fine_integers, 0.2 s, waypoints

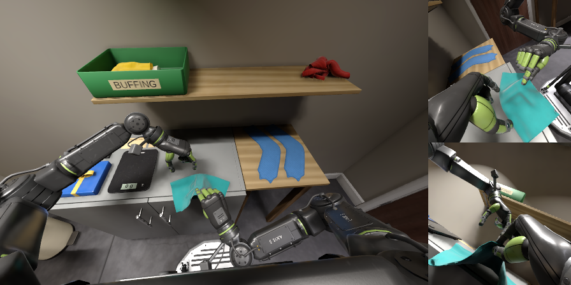R 317 33 871, 80 45 -39, 35 18 92, 0, tips 15 39 125, 16 53 126, 6 45 63, -10 43 56, -22 42 51. L 395 85 915, -21 -4 -98, -3 100 -3, 44, tips 15 -7 124, 15 -87 125, 7 -44 74, -10 -40 66, -22 -39 60. Base. Camera 101 -6 1379, 67 -5 -74, -8 -100 0
31654,3330,87139,11460,19306,12857,0,1493,3890,12498,1632,5271,12596,649,4477,6269,-1047,4302,5564,-2202,4165,5077,39480,8544,91546,412,-29245,547,4379,1465,-658,12422,1458,-8699,12546,652,-4376,7427,-984,-4025,6570,-2155,-3940,5982,0,0,0

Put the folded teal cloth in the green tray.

32005,3360,87724,11494,19388,12757,0,1620,5372,11997,1870,3782,12031,650,4446,6330,-1058,4263,5579,-2150,4174,5098,39727,8365,91448,273,-29072,465,4403,1456,-636,12419,1461,-8719,12546,650,-4303,7367,-989,-4024,6527,-2137,-3942,5988,-1,6,0
